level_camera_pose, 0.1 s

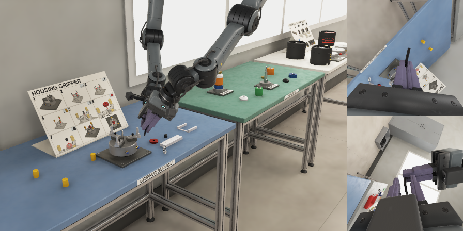R -95 482 1187, -6 15 -99, 55 -82 -15, 26. L -94 482 1148, -55 82 15, -83 -55 -4, 4. Base. Camera 727, 0 36 93, 100 1 0
R476620547494515401555418485026 L477621537445582515417445496004 B500500500

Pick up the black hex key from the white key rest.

R476621547494515401555418485000 L477621537445582515417445496000
